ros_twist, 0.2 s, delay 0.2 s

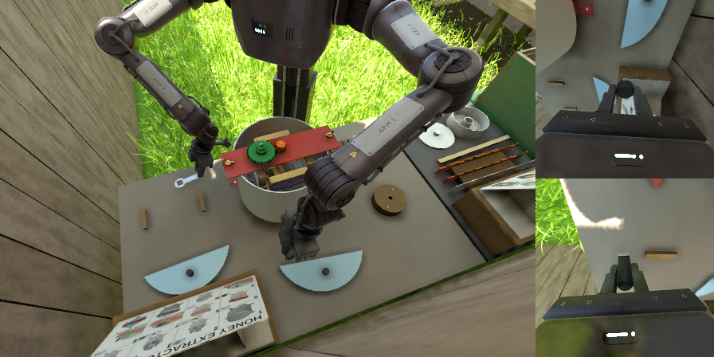R 391 -211 84, 25 -23 -94, 67 74 0, 23. L 606 218 263, 16 -20 -97, 77 63 0, 31. Base. Camera 818 258 945, -49 -21 -85, -37 93 -1

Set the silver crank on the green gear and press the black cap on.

right_twist: {linear: {x: 0.004, y: 0.015, z: 0.207}, angular: {x: 0.00, y: 0.00, z: 1.22}}
right_gripper: {position: 0.001}
left_twist: {linear: {x: 0.000, y: 0.000, z: 0.000}, angular: {x: 0.00, y: 0.00, z: 0.00}}
left_gripper: {position: 0.000}
cmd_vel: {linear: {x: 0.000, y: 0.000}, angular: {z: 0.00}}
